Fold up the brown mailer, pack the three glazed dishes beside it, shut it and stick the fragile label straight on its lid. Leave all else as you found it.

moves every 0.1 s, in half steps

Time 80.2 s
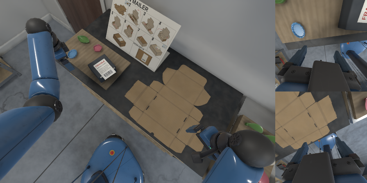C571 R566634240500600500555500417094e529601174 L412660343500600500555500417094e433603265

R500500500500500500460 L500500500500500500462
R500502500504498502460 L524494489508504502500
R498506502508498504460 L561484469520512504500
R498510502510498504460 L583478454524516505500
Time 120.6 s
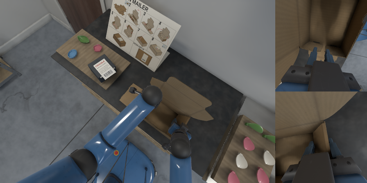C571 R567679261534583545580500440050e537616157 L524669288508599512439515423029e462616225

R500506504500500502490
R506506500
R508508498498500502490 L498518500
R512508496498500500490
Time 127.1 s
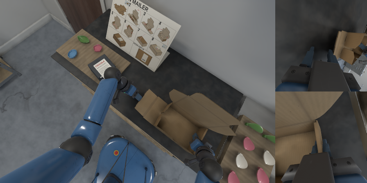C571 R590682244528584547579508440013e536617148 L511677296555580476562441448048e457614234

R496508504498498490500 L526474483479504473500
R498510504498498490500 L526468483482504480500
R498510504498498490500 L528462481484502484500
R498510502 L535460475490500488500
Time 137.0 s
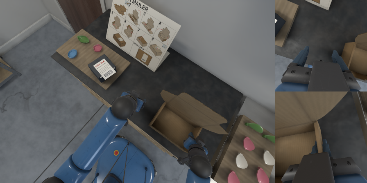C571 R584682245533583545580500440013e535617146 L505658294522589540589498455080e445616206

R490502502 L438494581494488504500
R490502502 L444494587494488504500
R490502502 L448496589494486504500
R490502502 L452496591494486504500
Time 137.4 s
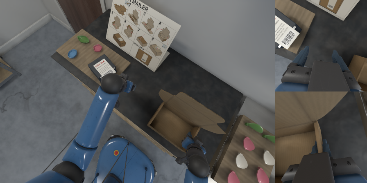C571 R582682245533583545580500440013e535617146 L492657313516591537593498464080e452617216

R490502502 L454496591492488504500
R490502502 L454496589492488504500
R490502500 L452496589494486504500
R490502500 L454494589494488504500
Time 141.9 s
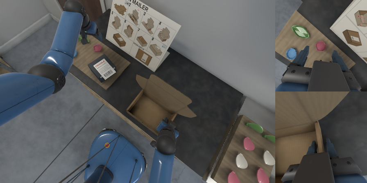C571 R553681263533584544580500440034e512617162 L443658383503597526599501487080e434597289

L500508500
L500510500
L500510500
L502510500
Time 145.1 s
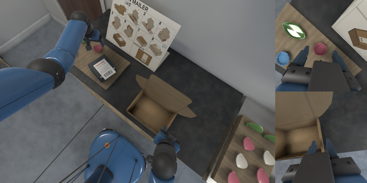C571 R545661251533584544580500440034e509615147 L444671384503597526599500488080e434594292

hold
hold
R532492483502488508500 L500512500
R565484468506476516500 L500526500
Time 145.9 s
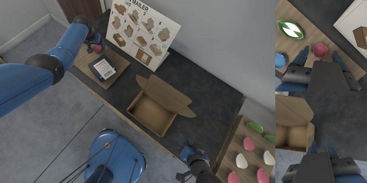C571 R565655241507584554591517462034e503616155 L444677384503597526599500488080e435591294

R577480462506472518500 L500520500
R575480460506472518500 L500518500
R551486471504480512500 L500512500
R518494488
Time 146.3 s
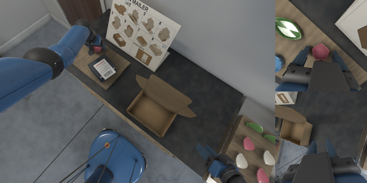C571 R579651234487580558593530480034e516617166 L444681384503597526599500488080e435588297

hold
hold
hold
R500500500
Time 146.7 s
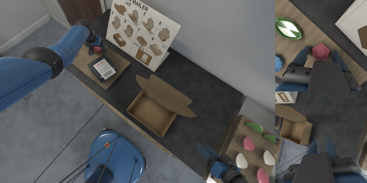C571 R579651233485581557594530481034e517617166 L443681384503597526599500488080e435588297

L502500500500502500460
L502498500500502500460
L500498500500500500460
hold
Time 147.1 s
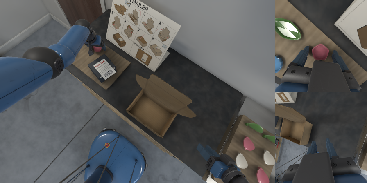C571 R580651233485581557593530481034e517617166 L444681384503597526599500487075e435588297

L498500500500500500460
L500500500500500500460
L500500500500500500490
L500500498500500500490
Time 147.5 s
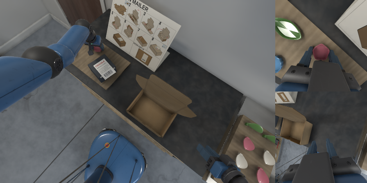C571 R579651233485581557593530481034e517617166 L444681384503597526599500487057e435588298

L500500498500500500490
hold
hold
hold
L500494500
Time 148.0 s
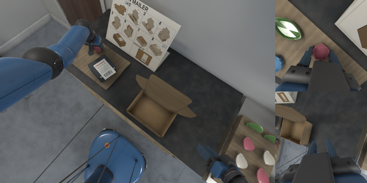C571 R580651233485581557593530481034e517617166 L444681384503597526599500487057e435588297

L500482500
L500462500
L500438500
L500434500
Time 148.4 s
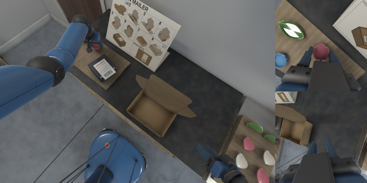C571 R580651234485581557593530481034e517617166 L444675384503597526599500487057e434594292

L500462498
hold
hold
L500500502
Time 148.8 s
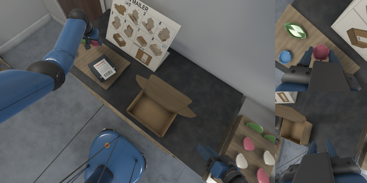C571 R580651233485581557593530481034e517617166 L444668383503597526599500487057e434595290

hold
L500496498
L504468490
L511436476500502500500
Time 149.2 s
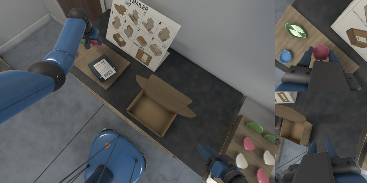C571 R580651234485581557593530481034e517617166 L444665383503597526599500487057e434596289

L523444449500506500500
L538474421500510500500
L544494409500512500500
L544498407498512500500
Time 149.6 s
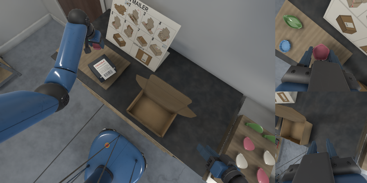C571 R580651233485581557593530481034e517617166 L451657368505596526598500481057e436606274

L544500407498510500500
L544502407500510500500
L542502407500512500500
L542502405498512500500
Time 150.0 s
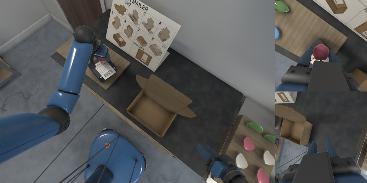C571 R580651233485581557593530481034e517617166 L461657347507596526596500473057e436613256

L544502405498512498500
L544500407498512500500
L544500409500512500500
L546502409500512500500
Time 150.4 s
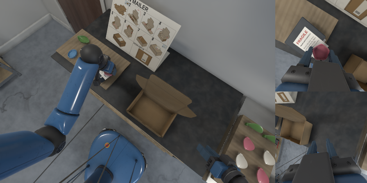C571 R580651233485581557593530481034e517617166 L471657327509596525593500464057e433616241

L554502413498510500500
L564500420498512498500
L574500432498512498500
L583500442500512500500
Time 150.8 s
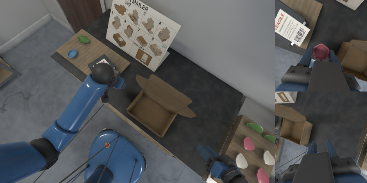C571 R579651233485581557593530481034e517617166 L485657309511597524590500456057e430617233

L589500450500512500500
L591500454498512498500
L593500452498512498500
L593500452500510498500
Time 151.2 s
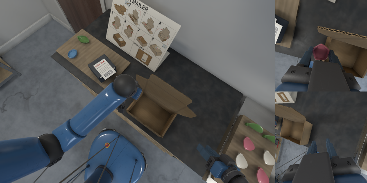C571 R580651233485581557593530481034e517617166 L505657298513597522586500448057e435616237

L591500454500510500500
L591502454498512500500
L579520460498510498500
L563546470500508498500
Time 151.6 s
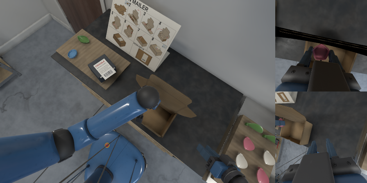C571 R580651233485581557593530481034e517617166 L524659288515597521582500442057e445615240

L536568481
L512580494
L500574500
L498558500
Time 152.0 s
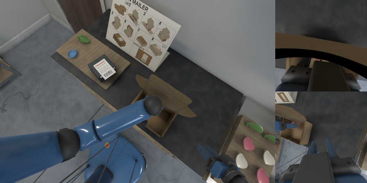C571 R580651233485581557593530481034e517617166 L529675285515597521580500440057e447614240

L498544500
L498532500
L500518502
L500506502
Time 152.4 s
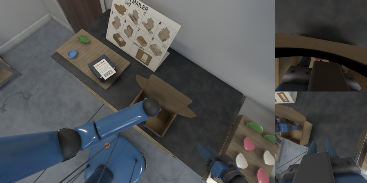C571 R580651233485581557593530481034e517617166 L529683286516596521580500440057e448614240

hold
hold
L498500498500500500515
hold
L500500500
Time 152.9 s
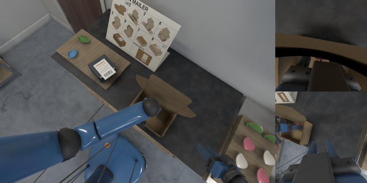C571 R580651233485581557593530481034e517617166 L529683285516596521580500440066e448614240

hold
hold
hold
L500490500
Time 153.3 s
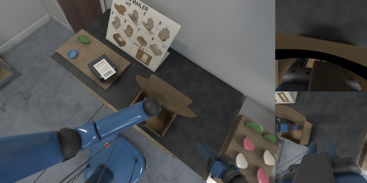C571 R580651233485581557593530481034e517617166 L529683286516597521580500441072e448614240

L500468500
L500446500
L500422500
L492410504500498500500
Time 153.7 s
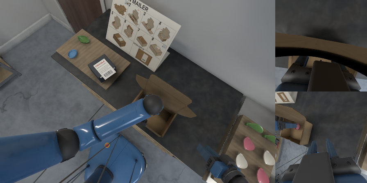C571 R580651233485581557593530481034e517617166 L529669286516596521580500441072e447615240

L472416513500488500500
L449436525500474502500
L427466538500462502500
L411490546500456500500
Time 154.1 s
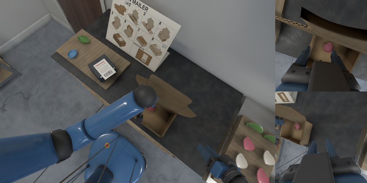C571 R580651233485581557593530481034e517617166 L516657292511596524591500460072e443615239

L407498548500454500500
L407500548500452500500
L407502548500452502500
L407500548500454502500
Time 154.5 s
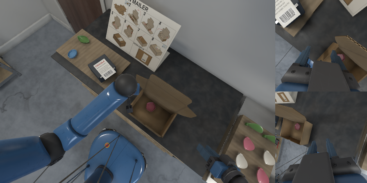C571 R580651233485581557593530481034e517617166 L495657303502597526600499495072e435616237

L409500550500452502500
L417500556500450502500
L428500570502450500500
L444500583502450500500
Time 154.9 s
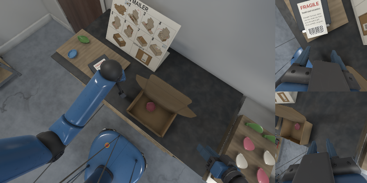C571 R580651233485581557593530481034e517617166 L478657317493597525595499532072e434616238

L462500593500450502500
L474500599500452502500
L480498600502454502500
L482498598502454500500
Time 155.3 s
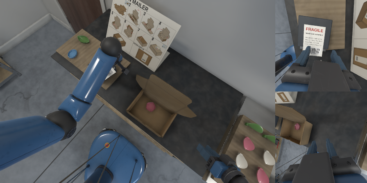C571 R580651233485581557593530481034e517617166 L472658338483597520577500564072e442613255

L482498598502454500500
L482498598500454500500
L484498598500454500500
L486498582502462500500
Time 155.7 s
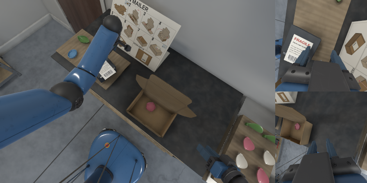C571 R580651233485581557593530481034e517617166 L467658359478597512550500587072e448602276

L493496544502480500500
hold
L500498498
hold
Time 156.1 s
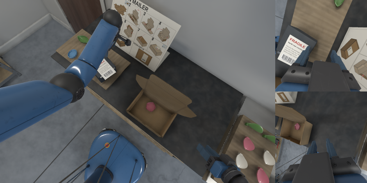C571 R580651233485581557593530481034e517617166 L467657363477597512545500589072e450599282

hold
hold
L502502502
L502502502
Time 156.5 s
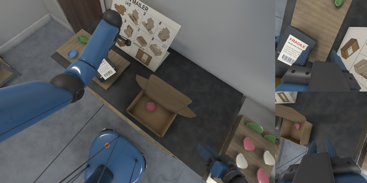C571 R580651233485581557593530481034e517617166 L467658363477597512545500589072e450599282

hold
hold
hold
B500503500
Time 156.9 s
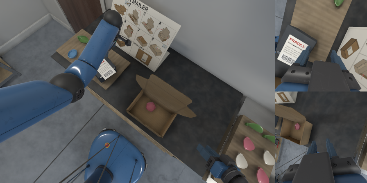C571 R580651233485581557593530481034e517617166 L467657363477597512545500589072e450598282

B500511500
B499522500
B499531500
B499539500
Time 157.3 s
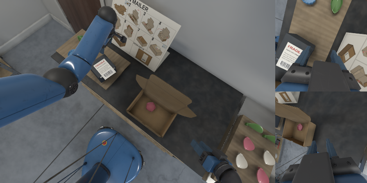C571 R572651239485580558593531481034e510617171 L459657369477596512545500589072e443598287

B499546499
B498550499
B498552500
B498553500
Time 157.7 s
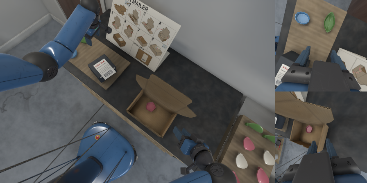C571 R553651253485581557593530481034e492617184 L440658383477597512545500589072e425598300

B499552499
L500500500 B499548499
B499544500
B498538500
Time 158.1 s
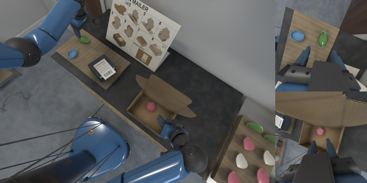C571 R536651266486581557593530481034e475617197 L423658396477597512545500589072e408598313

B499531500
B499521500
B500512500
R506502496500500502500
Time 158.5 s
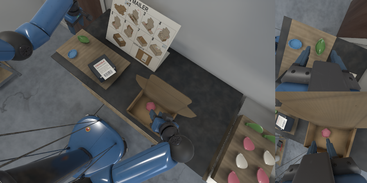C571 R529651271486581557593530481034e466617203 L417658401477597512545500589072e400598319

hold
hold
hold
hold
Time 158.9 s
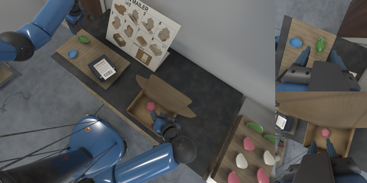C571 R530651270485581557593531481034e467617204 L418658400477597512546500589072e400598320

hold
L498524502500502500503
L500548502500504500500
L502554502500506500500
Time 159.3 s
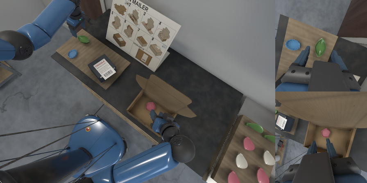C571 R529651271485581557593531481034e467617204 L417665401477597512547500588075e400598320

L502548504500506500500
L498530502
L498512500
hold
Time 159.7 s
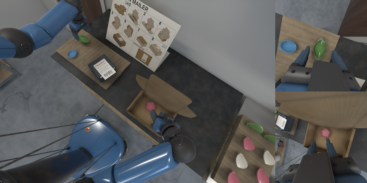C571 R530651271485581557593531481034e467617204 L417671401477597513549500587075e401597322

hold
hold
L500500500
hold
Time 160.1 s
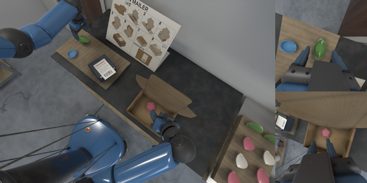C571 R530651271485581557593531481034e467617204 L417671401477597513549500587075e400597321

L500502500
L500516498
L502530498
L502532498
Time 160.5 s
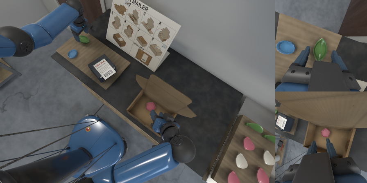C571 R529651271485581557593531481034e467617204 L418675401477597512549500587075e401596322

L502528500
L502526500
L500522500
L500512500
